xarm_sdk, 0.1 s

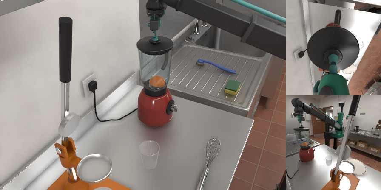R 200 -859 396, 0 0 -100, -36 93 0, 0. Camera 1081 -389 836, -70 -42 -58, -50 86 -3
arm.set_servo_cartesian([200.2, -859.1, 395.5, -180.0, 0.2, -158.6])
arm.set_gripper_position(0)

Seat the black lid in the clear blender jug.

arm.set_servo_cartesian([200.2, -858.9, 386.5, -179.9, 0.2, -158.6])
